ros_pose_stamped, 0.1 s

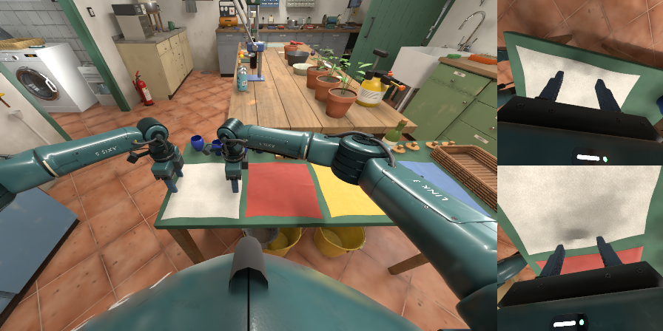R 491 46 836, 0 -1 -100, 100 2 0, 60. L 488 255 841, 0 0 -100, 100 1 0, 60. Base. Head 0 45. Camera 111 0 1297, 71 0 -71, 0 -100 0
right_pose: {position: {x: 0.4906, y: 0.0456, z: 0.8362}, orientation: {x: 0.699, y: 0.715, z: -0.002, w: 0.002}}
right_gripper: {position: 0.0603}
left_pose: {position: {x: 0.4875, y: 0.2550, z: 0.8407}, orientation: {x: 0.702, y: 0.712, z: -0.003, w: 0.000}}
left_gripper: {position: 0.0603}
base: {forward: 0.0000, left: 0.0000, turn_left: 0.000}
head: {pan: 0.000, tilt: 0.785}

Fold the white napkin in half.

right_pose: {position: {x: 0.4907, y: 0.0459, z: 0.8300}, orientation: {x: 0.698, y: 0.716, z: 0.000, w: 0.002}}
left_pose: {position: {x: 0.4875, y: 0.2549, z: 0.8335}, orientation: {x: 0.701, y: 0.713, z: -0.003, w: 0.001}}
base: {forward: -0.0001, left: -0.0001, turn_left: 0.000}
head: {pan: 0.002, tilt: 0.783}
